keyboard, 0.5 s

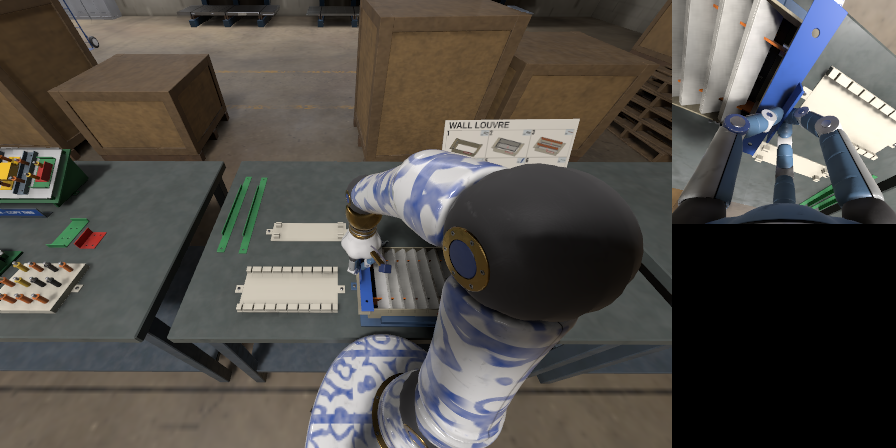R 61 572 356, 2 100 1, -100 2 1, 0, tips 0 -9 146, 5 4 146, -5 4 146. Base. Head 0 49. Camera 1546, 0 75 66, 100 0 0

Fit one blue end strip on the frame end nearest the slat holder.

> a2 f7 w4 z26
